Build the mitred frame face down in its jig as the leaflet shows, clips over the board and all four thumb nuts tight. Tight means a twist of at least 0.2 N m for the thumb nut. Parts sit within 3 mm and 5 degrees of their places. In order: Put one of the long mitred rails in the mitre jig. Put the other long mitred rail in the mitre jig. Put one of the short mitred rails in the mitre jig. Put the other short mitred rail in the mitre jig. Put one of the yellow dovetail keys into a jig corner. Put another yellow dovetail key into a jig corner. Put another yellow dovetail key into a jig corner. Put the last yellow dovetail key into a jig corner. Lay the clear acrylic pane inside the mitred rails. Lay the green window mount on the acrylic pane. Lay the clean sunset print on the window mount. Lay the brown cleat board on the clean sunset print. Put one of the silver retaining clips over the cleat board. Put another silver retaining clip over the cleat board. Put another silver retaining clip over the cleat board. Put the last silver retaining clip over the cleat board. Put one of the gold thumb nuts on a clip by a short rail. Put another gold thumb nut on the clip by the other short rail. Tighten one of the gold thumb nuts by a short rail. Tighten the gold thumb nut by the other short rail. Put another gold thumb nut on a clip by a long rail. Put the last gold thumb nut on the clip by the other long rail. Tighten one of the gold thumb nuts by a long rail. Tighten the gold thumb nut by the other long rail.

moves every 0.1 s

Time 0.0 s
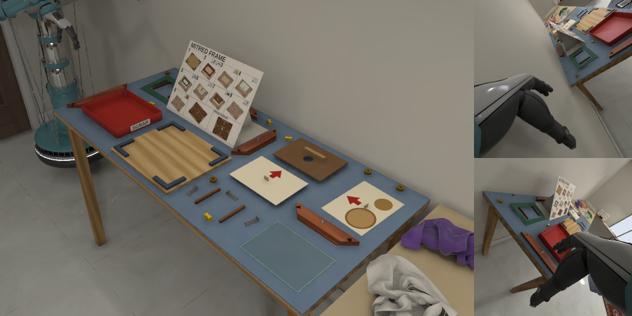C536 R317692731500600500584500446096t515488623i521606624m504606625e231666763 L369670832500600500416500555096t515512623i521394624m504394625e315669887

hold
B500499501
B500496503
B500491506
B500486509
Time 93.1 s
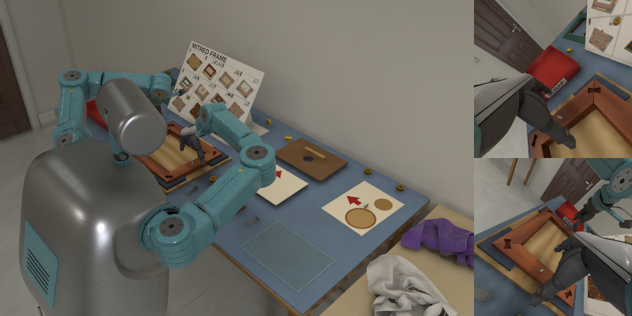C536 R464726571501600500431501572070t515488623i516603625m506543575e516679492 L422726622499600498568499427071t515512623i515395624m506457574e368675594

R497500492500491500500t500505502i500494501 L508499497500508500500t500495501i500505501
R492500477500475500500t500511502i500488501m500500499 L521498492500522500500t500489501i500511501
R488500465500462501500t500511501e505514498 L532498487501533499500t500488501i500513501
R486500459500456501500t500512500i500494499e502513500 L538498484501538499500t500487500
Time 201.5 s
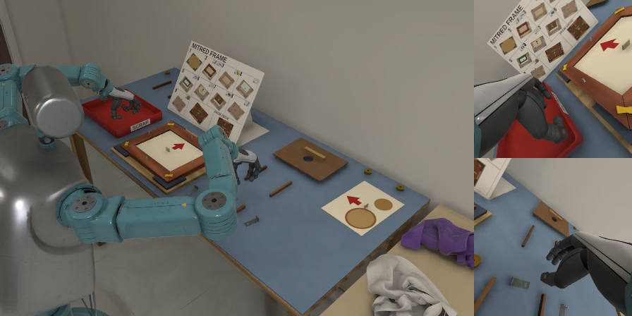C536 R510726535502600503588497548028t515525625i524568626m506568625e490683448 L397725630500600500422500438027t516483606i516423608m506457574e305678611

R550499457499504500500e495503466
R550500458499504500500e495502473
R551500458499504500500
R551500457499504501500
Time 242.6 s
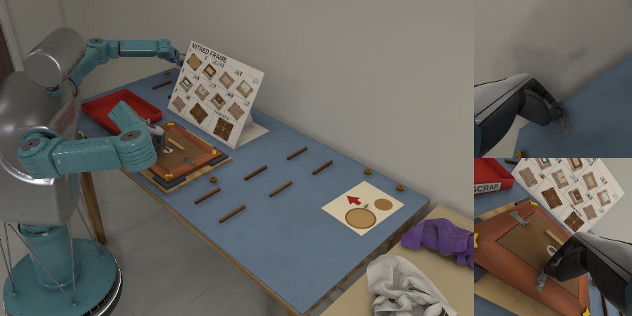C536 R429733584500600499578501563000t516540624i516554625m507544567e436673500 L445740755511598514439518423000t516463623i516443625m506456567e355691708

L501502501497500502500
L501502501497500503500t499505501
hold
hold
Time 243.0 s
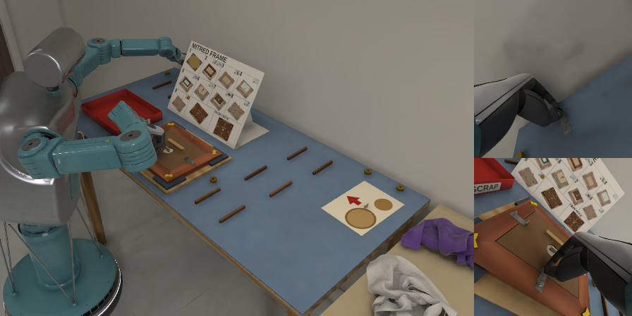C536 R429733584500600499578501563000t516540624i516554625m507544567e436673500 L445740755508599511439514422000t515464623i516443625m506456567e357691707

hold
Lt500500501i500504500m500501508
Lt500499501
Lt500498501i500504500m500500506
Lt500497501i501504500
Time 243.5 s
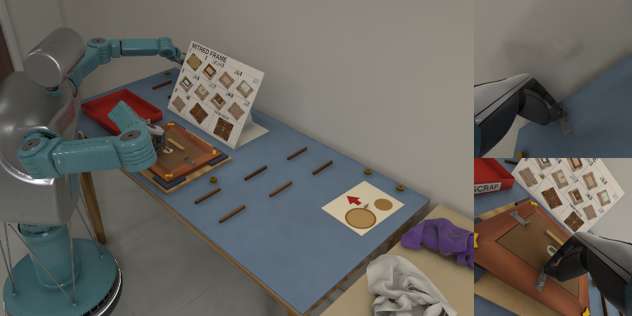C536 R429733584500600499578501563000t516540624i516554625m507544567e436673500 L445740755508599511439514422000t515463624i516446625m506457574e357691707

Lt500497500
Lt500495500i500501500
Lt500497499i500504499
Lt500495498i500506498m500500497
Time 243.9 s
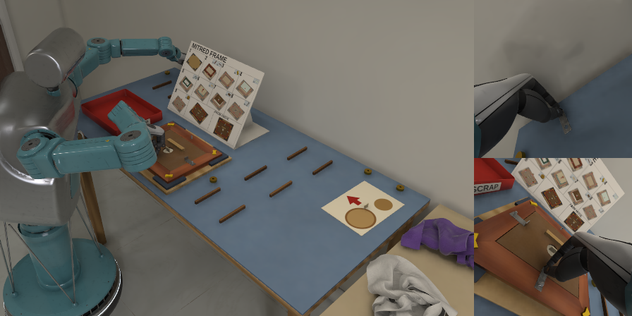C536 R429733584500600499578501563000t516540624i516554625m507544567e436673500 L445740755508599511439514422000t515461625i516446626m506457574e357690707

Li501507497
Lt500495498i501508497m500500497
Lm500500497
Rt500502499 Lm500500497
Rt500501500i500499500 L500500500
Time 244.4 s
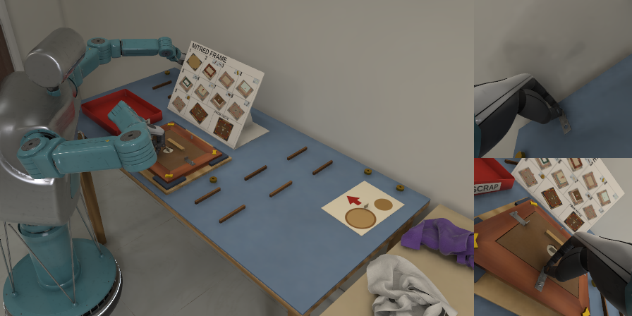C536 R429733584500600499578501563000t516540624i516554625m507544567e436673500 L445740755508599511439514422000t515460624i516447626m506456569e357691707

Rt500499500i500501500 L500498500m500500497
Rt500499500i500502500 L499494499
R500499500t500498500i500502500 L497489498
Rt500497500i499503500 L494484495
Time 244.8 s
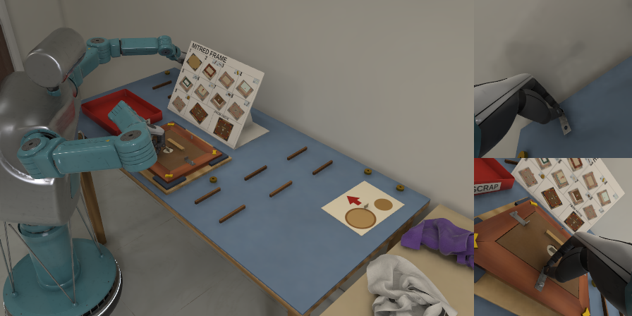C536 R429733584500600498578501563000t515538624i516556625m507544567e436673500 L445738755508599511439514422000t515461624i516448626m506456566e356690707

Rt500496500i499503500 L491479492
Rt500496500i499504500m500500502 L486473486
R500498500m500501503 L482469483500501500500
R500492500t500498500m500501504 L487461488500508500500
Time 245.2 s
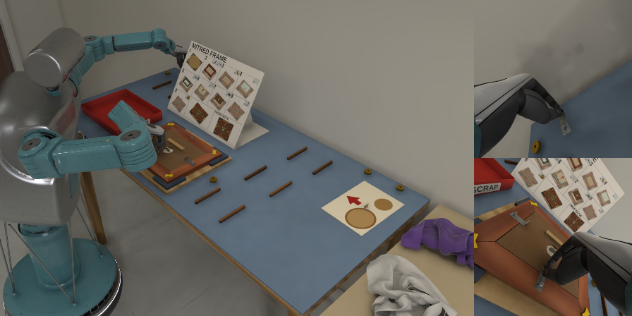C536 R429733584500600499578501563003t515534624i516559625m507545568e435673500 L440728749508599511439514422000t515461624i516448625m506456566e349688708

R500488500m500500502 L494453496499515500500
R500491500i500501500m499500502 L499444500499520501500
Rm499500502 L500437500499523501500e509483498
L500434500500525501500e517478497
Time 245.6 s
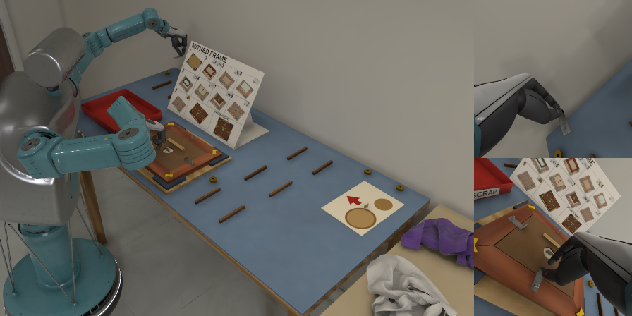C536 R430729584500600499578501563005t515533624i516561625m506545571e435671500 L438705748510599508420513441000t515461624i516448625m506456566e349684708

L500433498500526500500e525473492
Rm500499501 L502436491500528501500e531469488
L503440481500530501500
Rm500499501 L504452464500531501500
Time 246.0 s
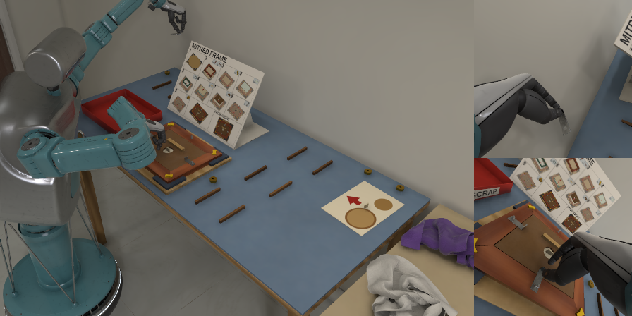C536 R430730584500600498578501563004t515533624i516561625m506544573e435671500 L439679744512599503404512476000t515461624i516448625m506456566e361671704

Rm500499501 L505467450501531501500
L506483441501529501500t501494499i501507498
R500500500m500500501 L506494437500527501500
L506500435500525501500e498507502
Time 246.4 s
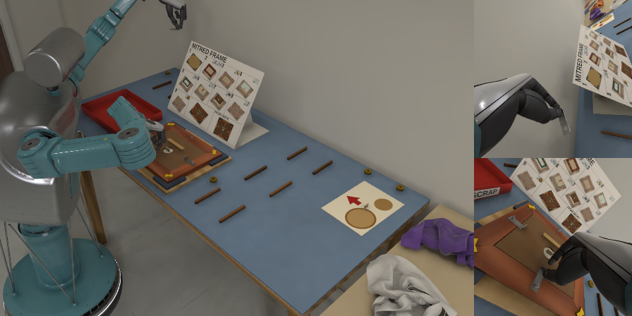C536 R429730584500600498578501563004t515533624i516561625m506544574e435671500 L441669721512599499402512518000t515461624i516448626m506456566e365668702

L507501434500524501500e501504500
Re499497501 L507502434499524501500
L507503438499523501500
L504502460499515501500
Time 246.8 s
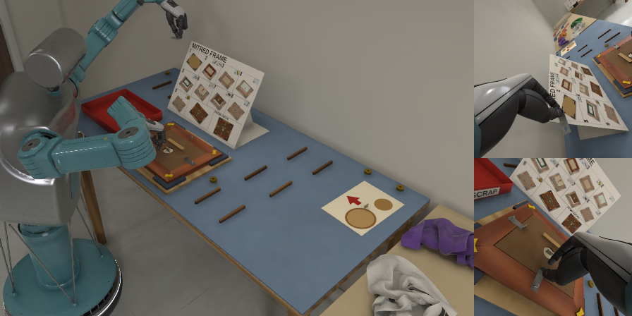C536 R430729584500600498578501563004t515533624i516561625m506544574e435670500 L444669694510599496414511550000t515461625i516448626m506456566e367669701

L502503485
hold
hold
L500501500
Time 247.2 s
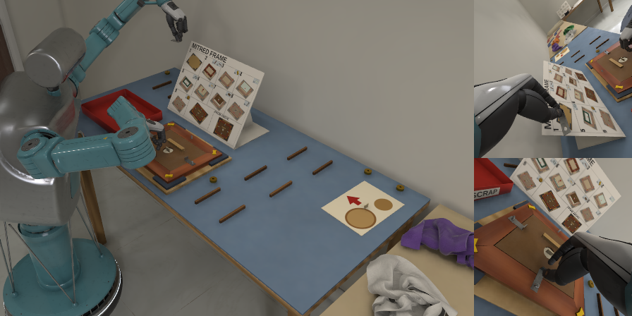C536 R429729584500600498578501563004t515533624i516561625m506544574e435670500 L444669690509599495417511555000t515461625i516448626m506456566e368669701

hold
hold
L501501500
hold
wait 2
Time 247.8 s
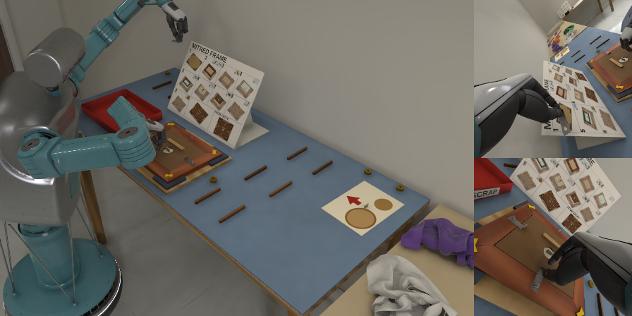C536 R429729584500600498578501563004t515533624i516561625m506544574e435670500 L445670690509599494417511554000t515461625i516448626m506456566e368669701

L503500474500510500500
L506500447500520500500
L507501433501525500500
L507501433500524501500
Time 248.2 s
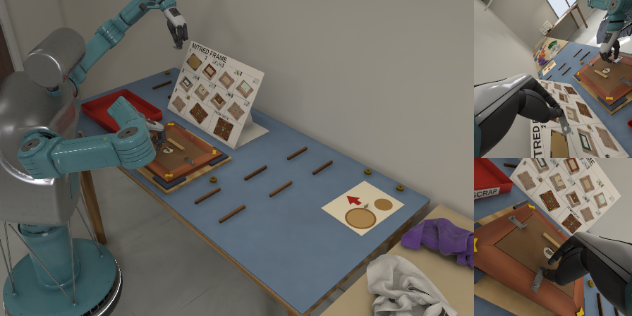C536 R430730584500600498578501563004t515533624i516561625m506544574e435670500 L447670669507600493434510575000t515461625i516448626m506456566e374669698

L506501434500524501500e529494481
L507500434500525500500t502493498i501506498e529494478
L507500434500525500500e532493473
L507501434500524500500e534493469
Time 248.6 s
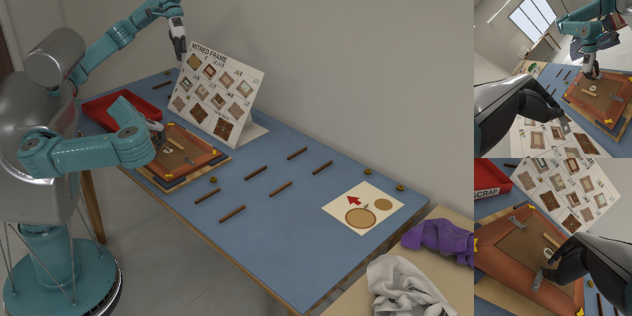C536 R429729584500600498578501563004t515533624i516561625m506544574e435670500 L450670642504600492464509593000t515461625i516448626m506456566e387666689

L507503435500525500500
L507506436500526500500
L507517439500528500500
L506530446500531500500
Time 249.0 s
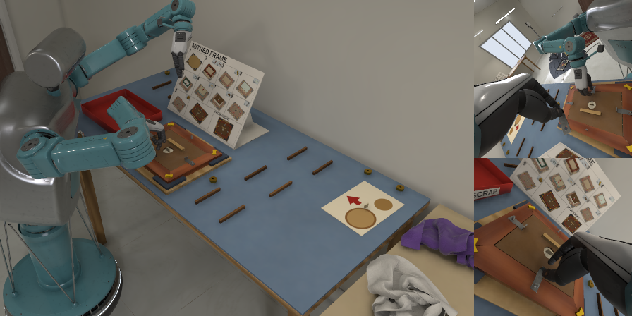C536 R429729584500600498578501563004t515533624i516561625m506544574e435670500 L452675615500600492503508600000t515461625i516448626m506456566e402666672

L505546462500531500500e526520466
L503557477500529500500e519526477
L501564489500527500500e513531486
L500566496500526499500
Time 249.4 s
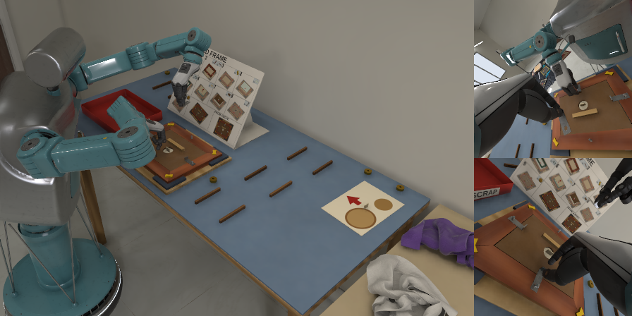C536 R429729584500600498578501563004t515533624i516561625m506544574e435670500 L453699606497600493543508590000t515461625i516448626m506456566e410676661

L500566499501525499500
L500564500501523499500
L500555500500520500500
L500543500500516500500e505516487
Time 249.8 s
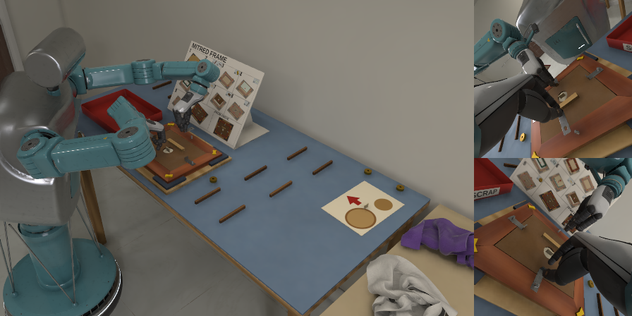C536 R429730584500600498578501563004t515533624i516561625m506544574e435670500 L453724606495600494569508572000t515461625i516448626m506456566e414690655

L500524500501509499500e503506493
L500508500501503499500
hold
hold
hold
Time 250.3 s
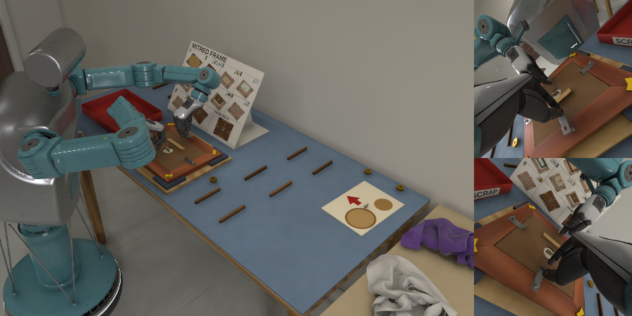C536 R429729584500600498578501563004t515533624i516561625m506544574e435670500 L453728606496600495573507568000t515461625i516448626m506456566e414691653

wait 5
L500499500
hold
hold
hold
